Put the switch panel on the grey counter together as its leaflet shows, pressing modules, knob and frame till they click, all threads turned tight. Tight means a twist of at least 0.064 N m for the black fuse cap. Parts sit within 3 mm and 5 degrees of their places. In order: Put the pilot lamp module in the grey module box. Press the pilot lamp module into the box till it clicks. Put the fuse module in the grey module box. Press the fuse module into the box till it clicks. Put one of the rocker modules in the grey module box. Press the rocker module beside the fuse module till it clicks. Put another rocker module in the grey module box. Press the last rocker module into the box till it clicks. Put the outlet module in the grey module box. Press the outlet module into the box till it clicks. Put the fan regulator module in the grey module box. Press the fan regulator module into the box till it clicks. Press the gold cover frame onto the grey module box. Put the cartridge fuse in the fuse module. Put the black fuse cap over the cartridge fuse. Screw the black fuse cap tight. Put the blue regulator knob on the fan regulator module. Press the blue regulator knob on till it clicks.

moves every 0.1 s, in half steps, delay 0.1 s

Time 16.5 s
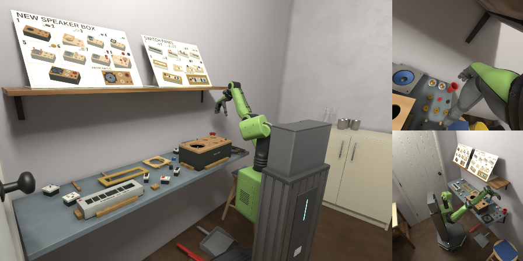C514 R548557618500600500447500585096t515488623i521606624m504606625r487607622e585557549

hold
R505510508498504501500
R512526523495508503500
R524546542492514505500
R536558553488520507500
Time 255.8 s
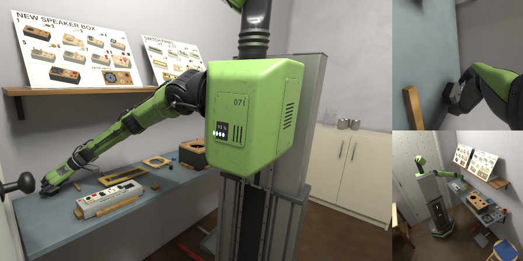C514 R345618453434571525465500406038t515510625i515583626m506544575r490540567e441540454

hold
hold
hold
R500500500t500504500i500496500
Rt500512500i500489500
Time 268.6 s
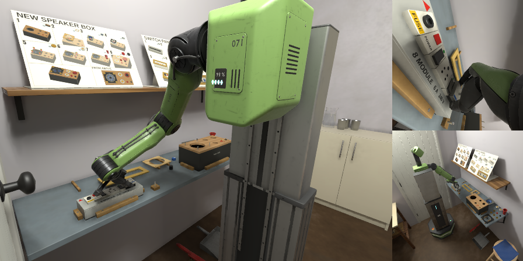C514 R428609454548571552428498569025t515519624i515573625m506545562r490543556e473540455

Rt500499500i500501500
Rt500498500i500502500
Rt500497500i500503500
Rt500496500i500503500
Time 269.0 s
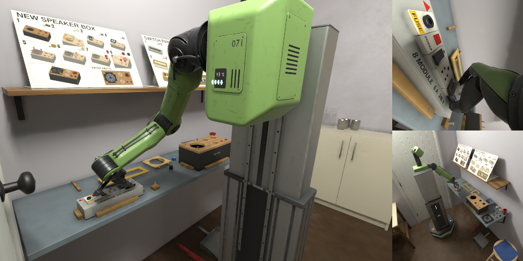C514 R428609454548571552428498569028t515517624i515576626m506545562r490543556e473540455

R500500500i500504500m500499505r500498504
Ri500502500m500498507r500499505
R500498500m500498507r500499505
R500486500503498501500t501500500m500500506r500499505
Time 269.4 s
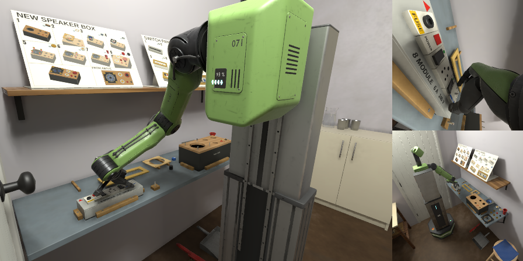C514 R428609454548571552428498569033t515513624i515579626m506543568r490542560e473540455

R502472499504498503500m500501504r500499505
R504468498503496510500t500501500m500501503r500499504
R504470498498494517500
R504478498495494521500
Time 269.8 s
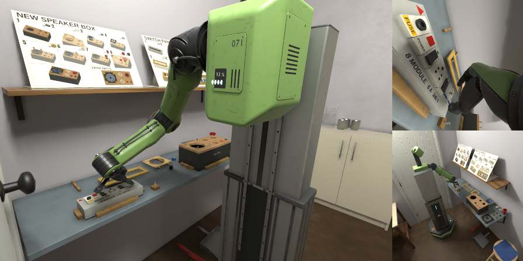C514 R428603454543572554426493567032t515514624i515579626m506543573r490541566e473536460

R504488498493496520500
R503494501493496517500
R503494501492496515500
R504494500489494517500
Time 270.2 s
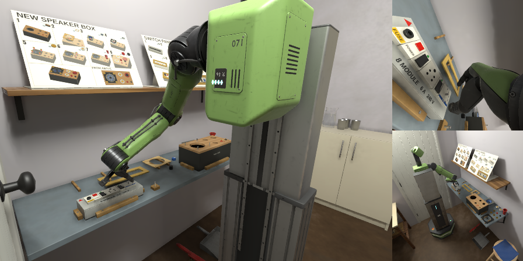C514 R429601454530580552425486565032t515514624i515579626m506543574r490540566e474530465

R504498500487494518500
R504498503486496517500
R503498501486496517500
R502498499
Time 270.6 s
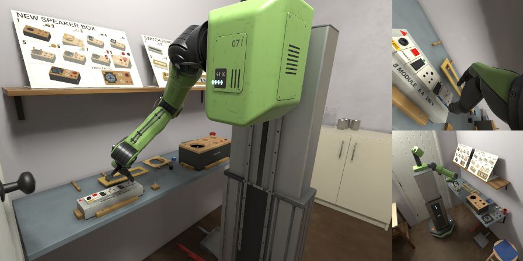C514 R429600454519587546425483564032t515514624i515579626m506543574r490540566e474525469

R502500499497500504500
hold
hold
hold
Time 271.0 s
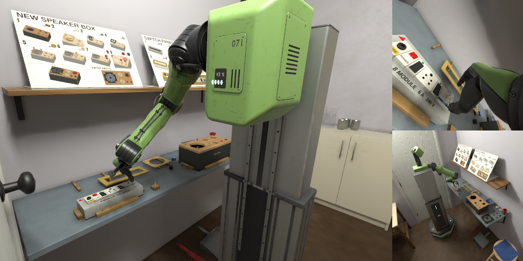C514 R429600454514590542425482564032t515514624i515579626m506543574r490540566e474522471

hold
R501500502
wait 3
Rt503501500i501503500m500500501
Rt527515499i502519498m499501515r500499505
Rt549538487i505538491m498524543r499506530
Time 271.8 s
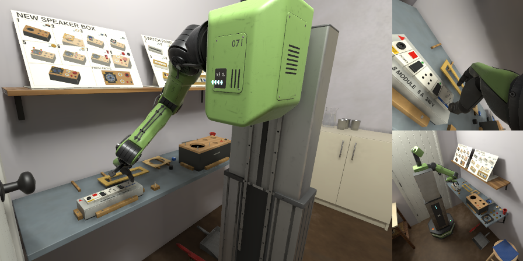C514 R429600454514590542425482564032t518515625i515582626m506543575r490540566e474522471

Rt548558470i507551479m498575545r495544553
Rt521566457i509539478m499604509r495590534
Rt492553463i507522483m500580482r494590501
Rt483531478i504509491r495553481
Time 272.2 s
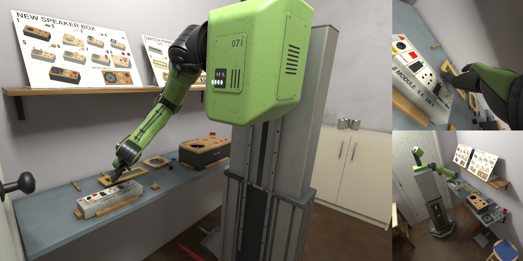C514 R429600454514590542425482564037t573583588i524636604m504634617r486608620e474522471

Rt491509494i500500501m500504497
Rt498495505i494479517m500480514r499501499
Rt495480513i491447528m500433519r501461517
Rt484467512i493424521m501404486r505415502
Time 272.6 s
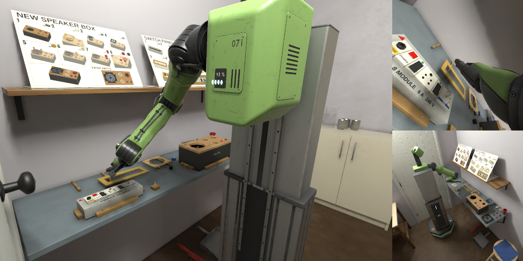C514 R429600454514590542425482564024t559600577i524635606m504644611r483639603e474522471

Rt472458502i497432506m502423458r507413465
Rt470463493i501458496m502465455r505450449
Rt480476492i501485497r502486465
Rt491491496i500495499m500499492
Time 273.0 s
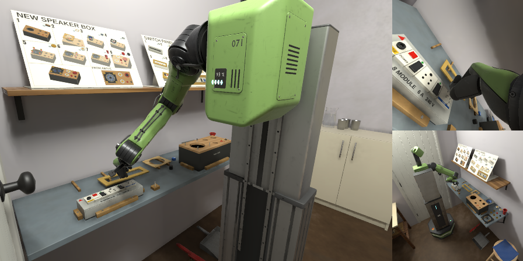C514 R429600454514590542425482564000t528551584i517550625m506544579r490541574e474522471

Rt498498499i500496499m500500497r500499495
R501508502499500498500t498498499i500498500
R503520505496500497500
R504526507496502497500
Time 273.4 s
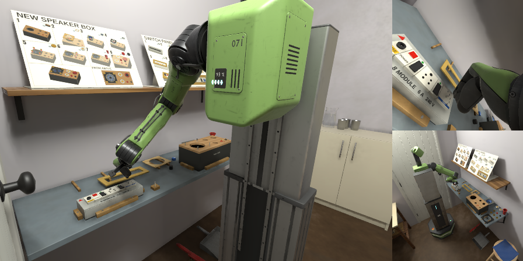C514 R429602454515590542425482564000t522545581i517548625m506544574r490540566e475523471

R503520505496502497500
R499512503
R496510505
R494510506
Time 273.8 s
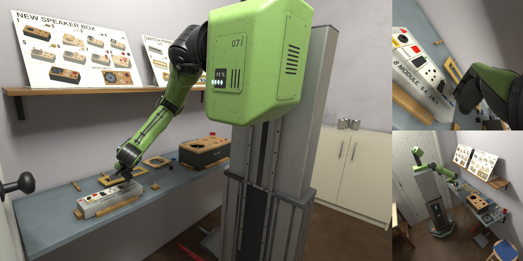C514 R429605455516590540425485565000t521544580i517546624m506544574r490540566e476524470

hold
hold
R496512505
R496516505499502498500i499503501
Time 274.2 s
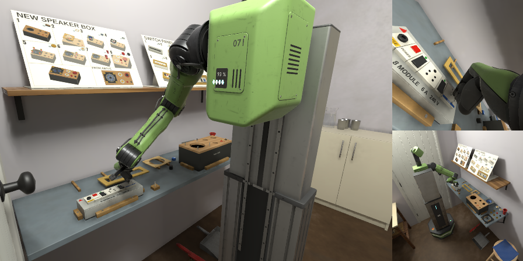C514 R429606455516590540425485565000t521544580i518545624m506544574r490540566e476525470

hold
R497514506497500499500i499505502
R495514507i499505502
hold
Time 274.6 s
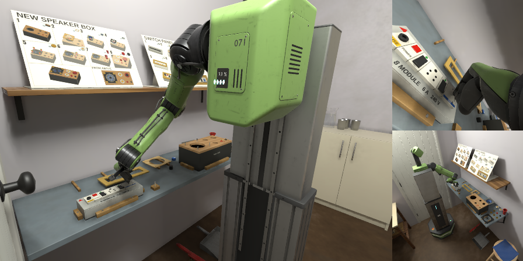C514 R429606455517590540426485565000t521544580i518545624m506544574r490540566e476525470

Ri499506502
R495516507
R493518508i499506502
hold
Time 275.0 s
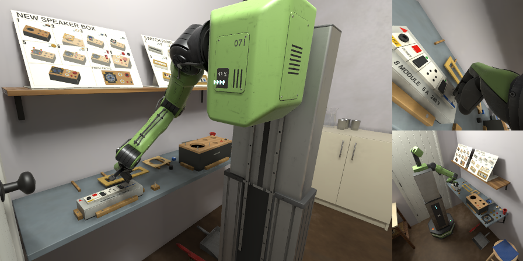C514 R429606455517590540426485565000t521544580i517546624m506544574r490540566e476525470

Ri499507502
hold
Ri499507502
hold
R494510510i499508502e504494498
R494496510e504480498
R494476510i499508502e502464499
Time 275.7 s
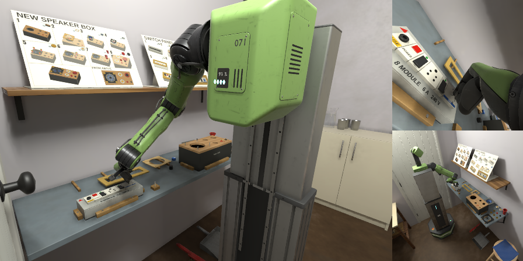C514 R429606455517590540426485565000t521544580i517547624m506544574r490540566e476525470

R497454506i499508502e498452501
R500442500i500501500e496446502
R503446501i500498499e496450502
R501454502e500454500
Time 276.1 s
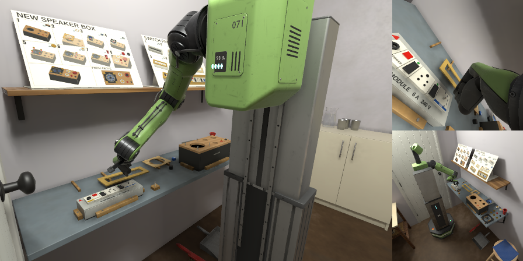C514 R428597456516590539426485565000t521544580i517548625m506544574r490540566e476513470

R499456503e500456500
R498452501i500502501e498454501
R500456500i500502501e500456500
R500468500e504464495
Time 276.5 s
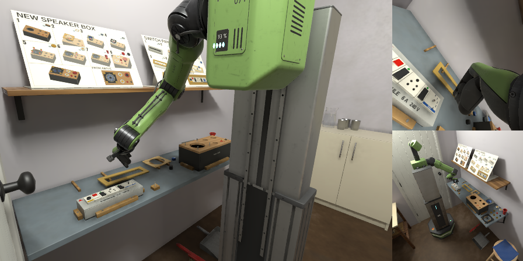C514 R428587456517590539426485565000t521544580i518547624m506544574r490540566e476503470

R500484500e503482496
hold
hold
Rt500500501i499502500
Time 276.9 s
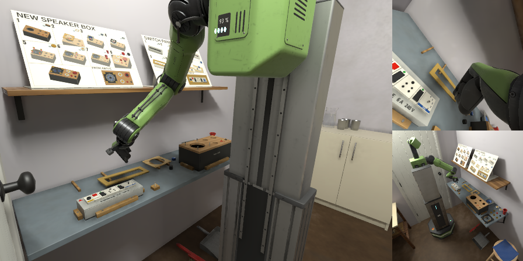C514 R428584456517591539426486566000t521544580i518548625m506544574r490540566e476501469

Rt499499513i499514503m500500508
Rt497486535i500530505m499506527
Rt495459542i503547502m499532545
Rt495448527i505541499m501554539
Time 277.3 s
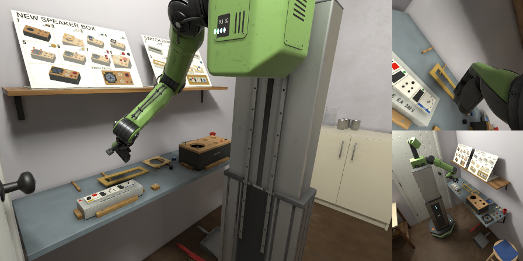C514 R428584456517590539426486565004t519538607i517568629m505546595r490540566e476501470

Ri505527496m501548520
Rt499481497i503513496m500532503
Rt500493498i502507498m500514500
hold
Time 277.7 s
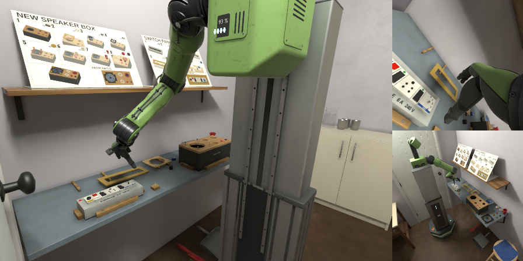C514 R428584456517590539426486565095t515491624i522602625m506600626r490540566e476501470

Rm500502500 B500500497
B500500486
B500500470
B500500461
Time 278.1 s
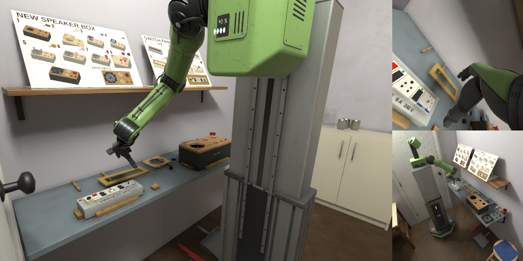C514 R430584459518590539427486567096t515488623i523606624m506606625r490540566e480501472

B500500466
B500500482
hold
hold
